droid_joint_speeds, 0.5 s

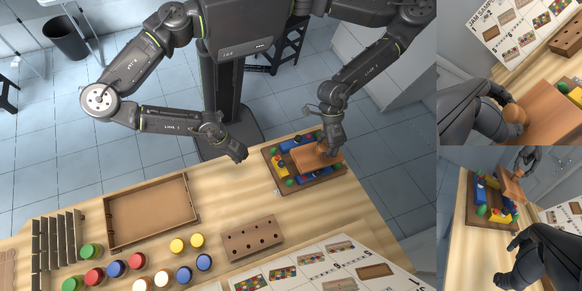R joints 76 60 -106 130 44 -41 37, 397 -124 76, 0 0 -100, 65 76 0, 25, tips 13 13 104, 13 66 105, 5 36 62, -8 34 56, -18 33 49. L joints 99 47 -119 123 42 -63 92, 492 151 130, 1 0 -100, -100 2 -1, 28, tips 13 -19 104, 20 -59 105, 6 -60 105, -8 -35 47, -18 -35 43. Torso joints 677. Base. Camera 695 -289 845, -42 14 -90, 33 94 -1

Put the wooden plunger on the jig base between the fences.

[0.00, 0.00, 0.00, 0.00, 0.00, 0.00, 0.00, 0.69, 0.000, 0.000, 0.000, 0.000, 0.000, 0.000, 0.000, 0.000, 0.000, 0.000, 0.000, 0.000, 0.000, 0.000, 0.000, -0.04, -0.01, -0.02, 0.07, -0.07, -0.06, 0.09, 0.84, 0.000, 0.000, 0.000, 0.000, 0.000, 0.000, 0.000, 0.000, 0.000, 0.000, 0.000, 0.000, 0.000, 0.000, 0.000, 0.001, 0.000, 0.000, 0.000]
